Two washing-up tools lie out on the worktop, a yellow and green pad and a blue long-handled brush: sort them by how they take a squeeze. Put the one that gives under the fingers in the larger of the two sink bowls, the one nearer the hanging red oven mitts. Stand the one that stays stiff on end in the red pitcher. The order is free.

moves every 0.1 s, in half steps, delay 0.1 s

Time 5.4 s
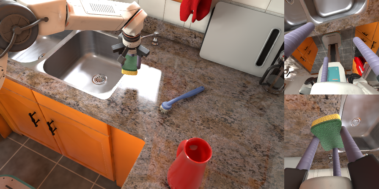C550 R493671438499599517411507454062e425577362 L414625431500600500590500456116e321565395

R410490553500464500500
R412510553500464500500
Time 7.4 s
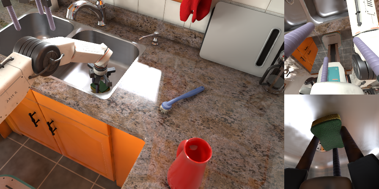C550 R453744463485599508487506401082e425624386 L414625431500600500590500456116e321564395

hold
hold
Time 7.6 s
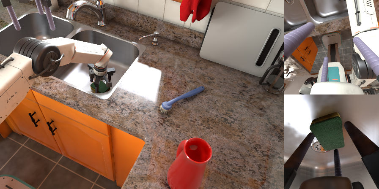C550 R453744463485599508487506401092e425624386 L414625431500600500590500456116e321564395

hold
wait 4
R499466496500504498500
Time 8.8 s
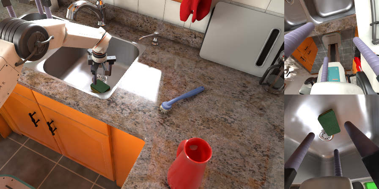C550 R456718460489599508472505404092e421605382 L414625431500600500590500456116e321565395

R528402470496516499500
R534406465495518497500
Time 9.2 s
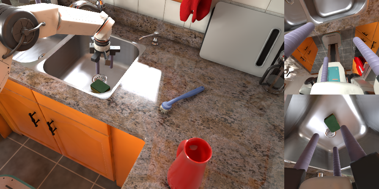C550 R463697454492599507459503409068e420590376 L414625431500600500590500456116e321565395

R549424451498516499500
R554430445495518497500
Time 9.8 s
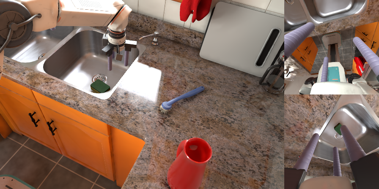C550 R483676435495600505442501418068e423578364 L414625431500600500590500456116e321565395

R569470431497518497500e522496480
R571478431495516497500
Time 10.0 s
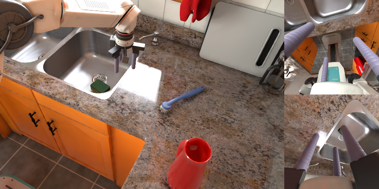C550 R493671426496600504435501424068e427575359 L414625431500600500590500456116e321565395

R573486428495516497500
R573496428497518497500
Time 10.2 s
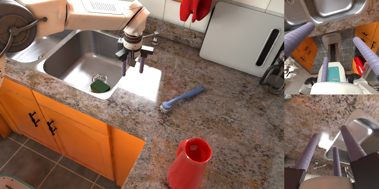C550 R501670418497600502431500428068e431575356 L414625431500600500590500456116e321565395

R573500428497518497500
R573508428497516497500e538522488
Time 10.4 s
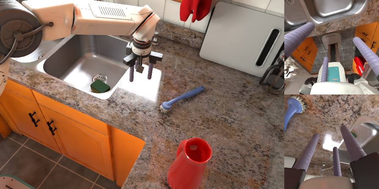C550 R510670410498600502426500433068e435576353 L414625431500600500590500456116e321565395

R571516431497516497500
R568526434497516497500
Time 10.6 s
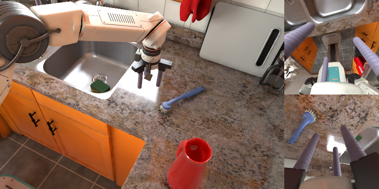C550 R518672402499600501422500438068e439578351 L414625431500600500590500456116e321565395

R563534437497514497500
R548534451
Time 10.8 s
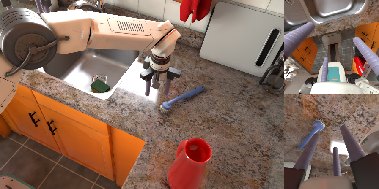C550 R524675397499600500419500441068e441579350 L414625431500600500590500456116e321565395

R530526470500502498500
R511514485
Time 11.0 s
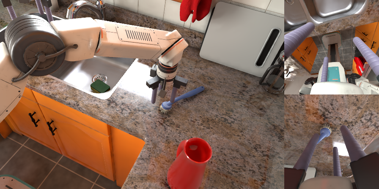C550 R530680391500600500418500443068e446583348 L414625431500600500590500456116e321565395

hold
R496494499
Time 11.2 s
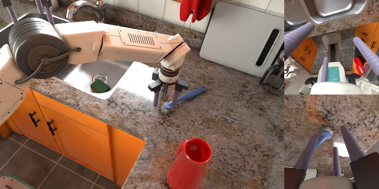C550 R530681391500600500418500443068e447584348 L414625431500600500590500456116e321565395

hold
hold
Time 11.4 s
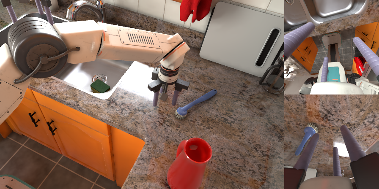C550 R530680391500600499418500443068e447583348 L414625431500600500590500456116e321565395

hold
R520494491501500498500
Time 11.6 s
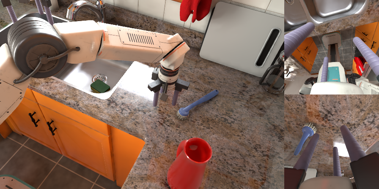C550 R530680391500600499418500443068e447583348 L414625431500600500590500456116e321565395

R539492482501498496500
R540498480501498496500
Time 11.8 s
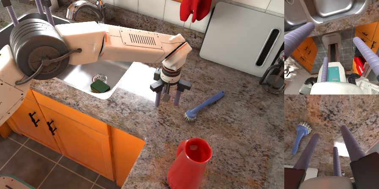C550 R533680390502600500418501443068e448584348 L414625431500600500590500456116e321565395

R532504486501498496500
R515502492
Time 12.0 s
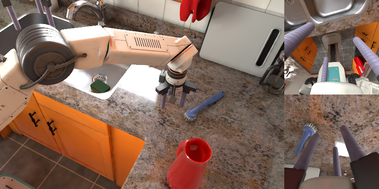C550 R538680388503600500419502442068e450586346 L414625431500600500590500456116e321565395

hold
R496494499
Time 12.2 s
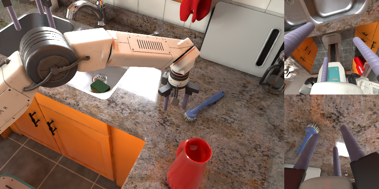C550 R539681387503600500419503442068e451588346 L414625431500600500590500456116e321565395

hold
R501498498
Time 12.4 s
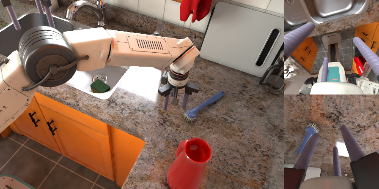C550 R539680387504600500419503442068e451587346 L414625431500600500590500456116e321565395

R522500488501498498500e517526502
R546504478503494497500e532542494
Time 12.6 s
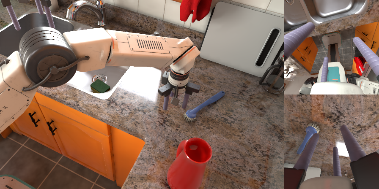C550 R540681387504600500419503442068e452588346 L414625431500600500590500456116e321565395

R559520473503492497500
R561538472503494497500
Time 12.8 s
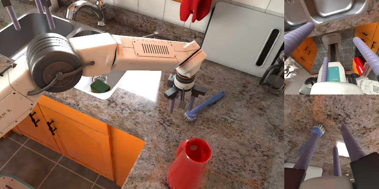C550 R548683384505600502421505439068e457594344 L414625431500600500590500456116e321565395

R543550481501496498500
R519552493
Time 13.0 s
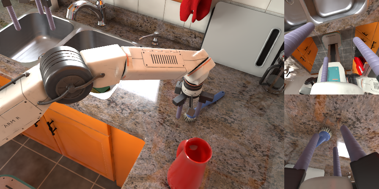C550 R554689381505600503422506438068e461602343 L414625431500600500590500456116e321565395

R502542500
R496528499
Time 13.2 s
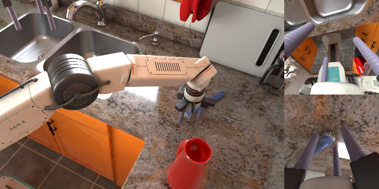C550 R555694381505600502422506437068e463605343 L414625431500600500590500456116e321565395

R496512499
hold
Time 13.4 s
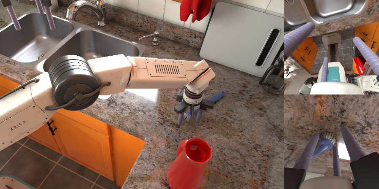C550 R555696381506600503422506437068e463606343 L414625431500600500590500456116e321565395

hold
R498496499500500500466
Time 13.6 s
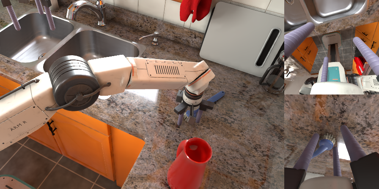C550 R555696381506600503422506438068e463606343 L414625431500600500590500456116e321565395

R496496499
hold
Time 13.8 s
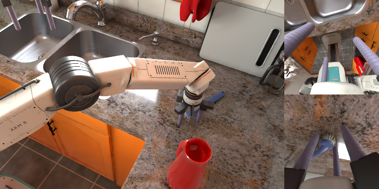C550 R555696381506600503422506438067e463606343 L414625431500600500590500456116e321565395

hold
hold
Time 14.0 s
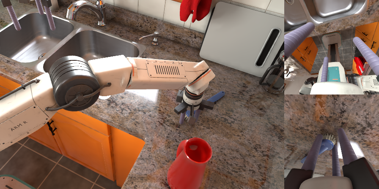C550 R555696381506600503422506437048e463606343 L414625431500600500590500456116e321565395

hold
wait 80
R490464494
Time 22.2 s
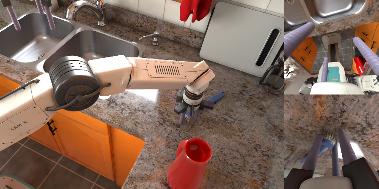C550 R555696381506600502422506437048e463606343 L414625431500600500590500456116e321565395

R488432486498498500500
R485416481490490500500
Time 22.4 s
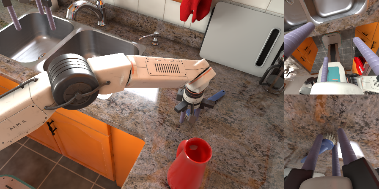C550 R555692381506600503422506437048e462604343 L414626431500600500590500456116e321565395

R486420477479482499500
R488422478471478501500
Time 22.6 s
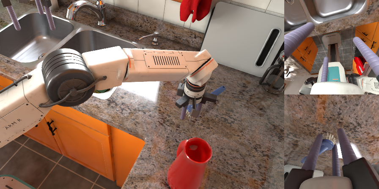C550 R553681378506600495427501432048e460598342 L414625431500600500590500456116e321565395

R490426476469478501500
R491430473469476501500
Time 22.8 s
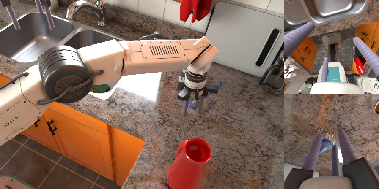C550 R552673375506599484433492426048e459598344 L414625431500600500590500456116e321565395

R491426471469476501500
R488424470471476501500
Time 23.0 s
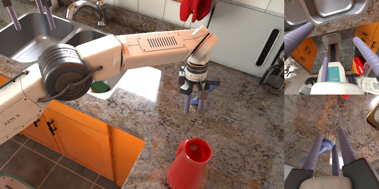C550 R552665372507596474440483422048e458598346 L414626431500600500590500456116e321565395

R488424470471476501500
R490426469469478501500
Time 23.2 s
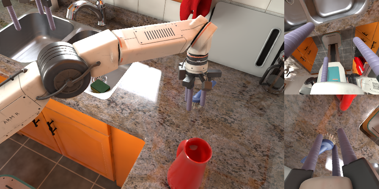C550 R551656369509593464448474419048e457597347 L414625431500600500590500456116e321565395

R492428469469478501500
R492428467471476501500
